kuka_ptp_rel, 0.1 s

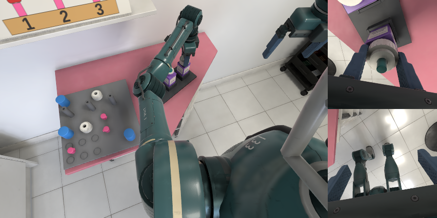R joints 128 38 -100 104 -58 96 -114, 392 -140 357, 0 0 -100, 0 -100 0, 110. L joints 68 10 -49 58 52 -107 129, 588 112 128, -1 -1 -100, 100 7 -1, 46. Torso joints 369. Base. Camera 54 235 705, 44 -2 -90, -4 -100 1

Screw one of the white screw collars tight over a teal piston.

L: PTP_REL {A1 0.35, A2 0.37, A3 -0.88, A4 -0.02, A5 1.12, A6 0.52, A7 -9.78}
L: GRIP(38.3)
